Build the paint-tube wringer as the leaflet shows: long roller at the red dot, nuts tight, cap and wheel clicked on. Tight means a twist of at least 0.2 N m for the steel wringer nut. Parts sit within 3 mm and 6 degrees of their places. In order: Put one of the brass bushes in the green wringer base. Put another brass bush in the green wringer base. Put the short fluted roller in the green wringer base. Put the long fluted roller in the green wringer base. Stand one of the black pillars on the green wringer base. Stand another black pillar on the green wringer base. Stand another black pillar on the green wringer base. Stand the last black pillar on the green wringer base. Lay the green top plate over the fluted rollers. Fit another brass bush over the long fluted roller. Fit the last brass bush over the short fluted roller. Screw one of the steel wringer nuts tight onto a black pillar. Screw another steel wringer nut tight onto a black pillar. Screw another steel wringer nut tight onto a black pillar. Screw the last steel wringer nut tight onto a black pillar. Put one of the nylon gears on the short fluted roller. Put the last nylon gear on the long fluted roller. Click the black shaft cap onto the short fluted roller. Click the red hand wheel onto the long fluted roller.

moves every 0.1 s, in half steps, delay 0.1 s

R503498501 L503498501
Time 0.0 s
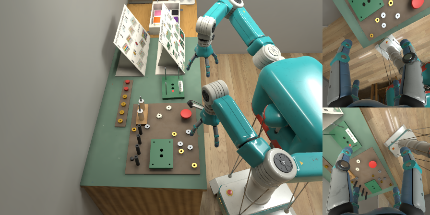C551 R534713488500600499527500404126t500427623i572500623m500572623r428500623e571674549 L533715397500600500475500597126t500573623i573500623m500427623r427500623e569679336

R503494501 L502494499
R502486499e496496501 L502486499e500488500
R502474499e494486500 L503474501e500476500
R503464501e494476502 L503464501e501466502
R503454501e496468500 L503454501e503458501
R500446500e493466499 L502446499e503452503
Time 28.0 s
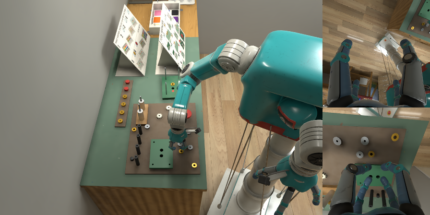C551 R504763406500600500431500428033t500477623i523500623m500523623r477500623e521718478 L567666317500600500412500548126t500573623i573500623m500427623r427500623e637629302

R578534446
R562538461
R543538474
R521532488
R508522497
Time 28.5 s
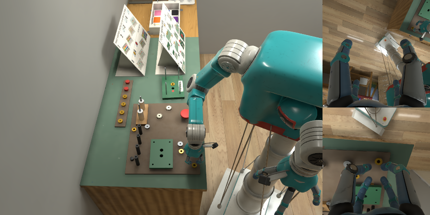C551 R520773395500600500431500428033t500477623i523500623m500523623r477500623e528727467 L567666317500600500412500548126t500573623i573500623m500427623r427500623e637629302

R500510500
hold
hold
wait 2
R502514501
R502532496
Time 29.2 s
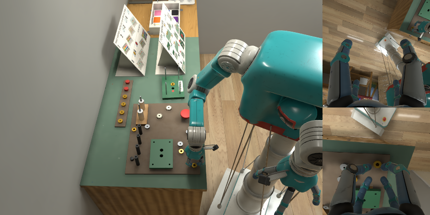C551 R520775394500600500431500428033t500477623i523500623m500523623r477500623e529727467 L567666317500600500412500548126t500573623i573500623m500427623r427500623e637629302

R502538496
R501534498
R502524501
R502512501
R502504501
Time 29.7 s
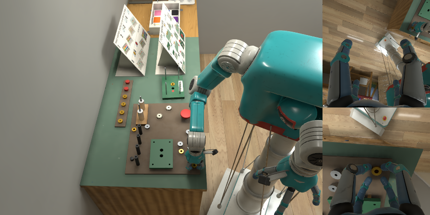C551 R520784394500600500431500428033t500477623i523500623m500523623r477500623e530728466 L567666317500600500412500548126t500573623i573500623m500427623r427500623e637629302

hold
R499498502
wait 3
Rt500505500i496500500m500495500r504500500
hold
Rm500495500r505500500
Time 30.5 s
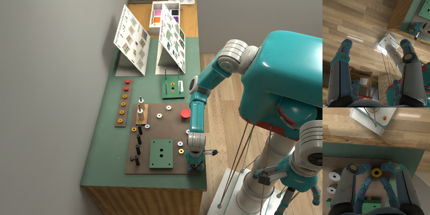C551 R520785394500600500431500428031t500478623i522500623m500522623r477500623e531728466 L567666317500600500412500548126t500573623i573500623m500427623r427500623e637629302

Rt500505500i496500500m500494500r505500500
Ri496500500m500494500r505500500
Ri496500500m500494500r505500500
Rt500499500i501500500m500499499r505500500
Rt500504498i496500498m500494497r504500498
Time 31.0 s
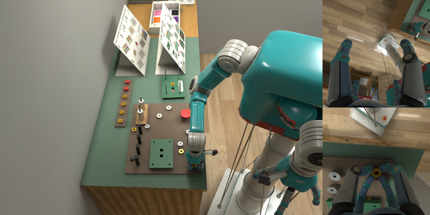C551 R520785394500600500431500428020t500483624i518500623m500517625r484500623e531728466 L567666317500600500412500548126t500573623i573500623m500427623r427500623e637629302

Rt500509496i488500495m500486493r510500495
Rt500512495i484500493m500483492r513500493
R502494501t500511495i484500493m500483492r513500493
R501492503t500505498i493500497m500491496r506500497
R498480504t500505498i491500496m500490495r508500496
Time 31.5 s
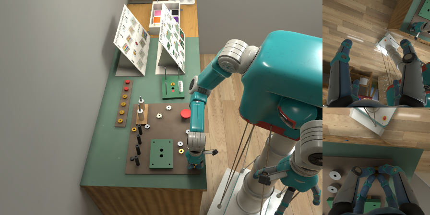C551 R520784394500600500431500428011t500488622i515500622m500512622r488500622e530728466 L567666317500600500412500548126t500573623i573500623m500427623r427500623e637629302

R493468510t500506497i490500495m500489494r509500495
R483460527t500507496i489500494m500488493r510500494
R468452551i487500493m500487492r512500493
R456450570t500509495i486500492m500485491
R453452582i485500492m500484491r514500492
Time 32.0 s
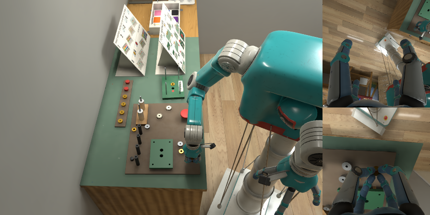C551 R516776399500600500431500428011t500487622i515500622m500512622r488500622e528725472 L567666317500600500412500548126t500573623i573500623m500427623r427500623e637629302

R453458586t500510494i484500491m500483490r515500491
R454462591
R457466593
R460468596
R463470600
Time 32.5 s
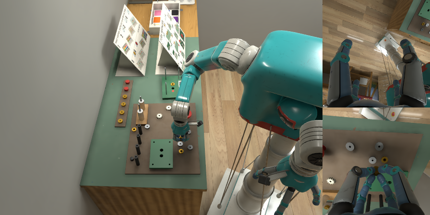C551 R505766420500600500431500428011t500487622i515500622m500512622r488500622e527709492 L567666317500600500412500548126t500573623i573500623m500427623r427500623e637629302

R465472600e534436560
R469474600
R474476603
R479478603e548444540
R482480606e565474526
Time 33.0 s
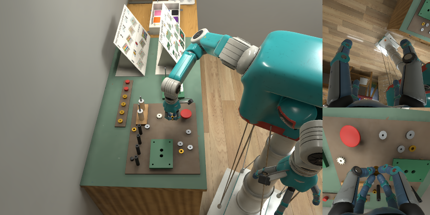C551 R495759449500600500431500428011t500487622i515500622m500512622r488500622e536691508 L567666317500600500412500548126t500573623i573500623m500427623r427500623e637629302

R484480605e578504512
R491482606e580524499
R495486606e572528492
R500490606e560532484
R501492608e551536480
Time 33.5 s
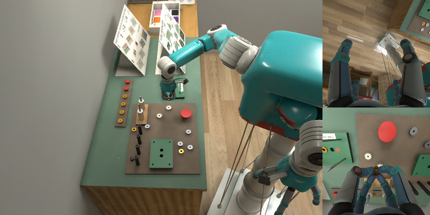C551 R491754478500600499431499428011t500487622i515500622m500512622r488500622e556691511 L567666317500600500412500548126t500573623i573500623m500427623r427500623e637629302

R505494608e540538476
R510500606e529534476
R514506603501500498500e519518487
R516516600e512516488
R519526592e506512492
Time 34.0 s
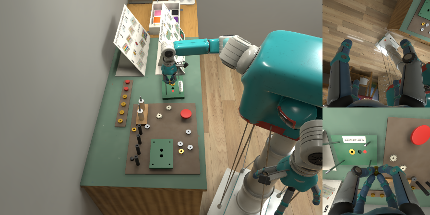C551 R493754507500600499431499428011t500487622i515500622m500512622r488500622e566699506 L567666317500600500412500548126t500573623i573500623m500427623r427500623e637629302

R516546571
R509566542
R503578517
R501578503
R500564500
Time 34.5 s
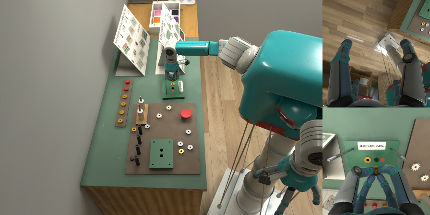C551 R497769522500600499431500428011t500487622i515500622m500512622r488500622e565703503 L567666317500600500412500548126t500573623i573500623m500427623r427500623e637629302

R502544501
R502522501
R501508498
R500500500
hold
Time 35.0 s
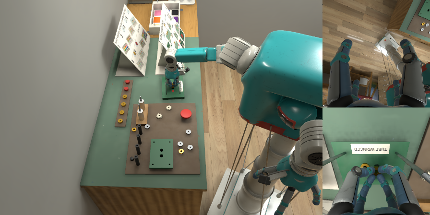C551 R497780522500600500431500428011t500487622i515500622m500512622r488500622e563707500 L567666317500600500412500548126t500573623i573500623m500427623r427500623e637629302

hold
R500498500
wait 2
R498500499
R498502499
R499506497
R501508498
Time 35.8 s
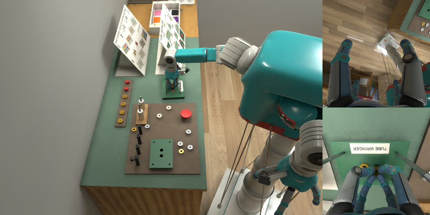C551 R496781522500600500431500428011t500487622i515500622m500512622r488500622e562708500 L567666317500600500412500548126t500573623i573500623m500427623r427500623e637629302

R500508500
R500506500
R500504500
R500502500
R500500500
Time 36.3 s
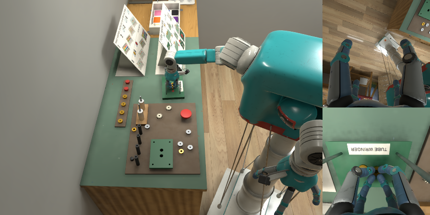C551 R496783522500600500431500428011t500487622i515500622m500512622r488500622e562708499 L567666317500600500412500548126t500573623i573500623m500427623r427500623e637629302

hold
hold
R500504500
R500508500
R500506500
hold
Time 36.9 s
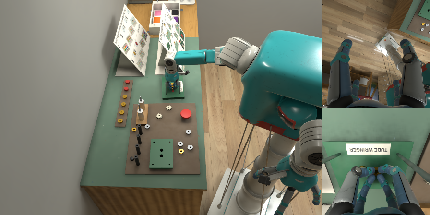C551 R496784522500600500431500428011t500487622i515500622m500512622r488500622e561709499 L567666317500600500412500548126t500573623i573500623m500427623r427500623e637629302

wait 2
Rt500509495i485500492m500485491r514500492
Rt500502498i494500496m500495496r504500497
Rt500493501i504500500m500507500r494500501
Rt500490501i508500501m500511501r490500501
Rt500490502i509500502m500512502r489500502
Rt500495501i506500501m500507501r493500501
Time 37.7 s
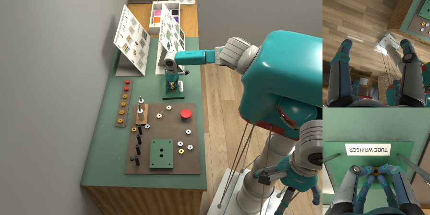C551 R496784522500600500431500428020t500482622i517500622m500516622r484500622e561709499 L567666317500600500412500548126t500573623i573500623m500427623r427500623e637629302

Rt500499500
hold
hold
hold
R502488501t500496500i504500500m500504500r496500500
R502472501
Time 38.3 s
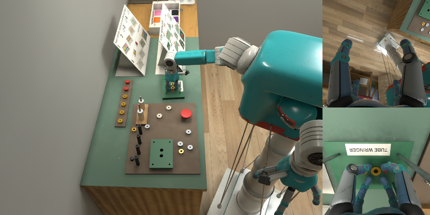C551 R496784522500600500431500428031t500478623i523500623m500522623r477500623e561709499 L567666317500600500412500548126t500573623i573500623m500427623r427500623e637629302

R500452500
R500434500e514482513
R500414500t500499500e516474518
R498404499e516468523
R489410490500502500500e504472520
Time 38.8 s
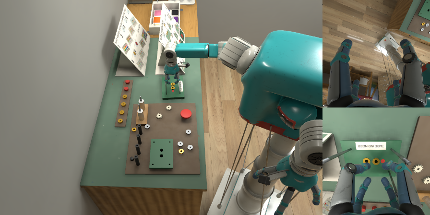C551 R496768522500600500431500428039t500474623i527500623m500526623r473500623e565704502 L567666317500600500412500548126t500573623i573500623m500427623r427500623e637629302

R479424479500506500500
R460440464500510500500
R443452447500512500500
R434462438500512500500
R430470437500514500500
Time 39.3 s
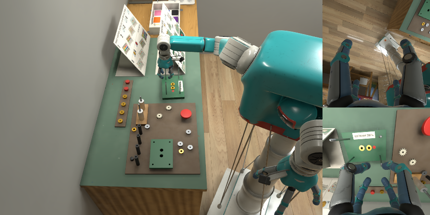C551 R486751513500600500426500433040t500473623i527500623m500526623r473500623e560700506 L567666317500600500412500548126t500573623i573500623m500427623r427500623e637629302

R427476433500514500500
R428480431500514500500
R428484431499512502500e424504483
R428490431499512502500e425494485
R431498435500514500500e425494481
